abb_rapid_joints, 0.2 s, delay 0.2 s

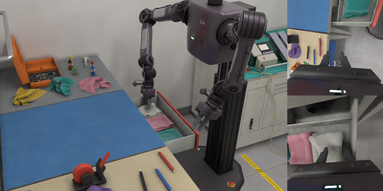R joints 53 66 -114 109 -20 -25 114, 308 -237 698, 17 19 -97, 1 -98 -20, 47. L joints -43 135 -33 144 28 -34 21, 304 302 890, 50 -8 -86, -87 0 -50, 32. Torso joints 762. Base. Camera 1005 1276 1744, -35 -79 -50, -91 41 -1
T_ROB_R: MoveAbsJ [52.9,65.8,-113.6,108.9,-20.0,-24.6,114.3], vmax, fine, tool0;
T_ROB_R: g_MoveTo 47.2;
T_ROB_L: MoveAbsJ [-42.7,134.9,-33.0,144.0,27.9,-33.8,21.4], vmax, fine, tool0;
T_ROB_L: g_MoveTo 32.3;
Set_torso [761.5];
Set_base [0.0,0.0,0.0];

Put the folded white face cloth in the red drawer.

T_ROB_R: MoveAbsJ [57.7,75.1,-110.0,118.4,-29.4,-23.0,116.5], vmax, fine, tool0;
T_ROB_R: g_MoveTo 46.8;
T_ROB_L: MoveAbsJ [-42.7,134.9,-33.0,144.0,28.0,-33.9,21.2], vmax, fine, tool0;
Set_base [0.0,-0.2,-0.1];
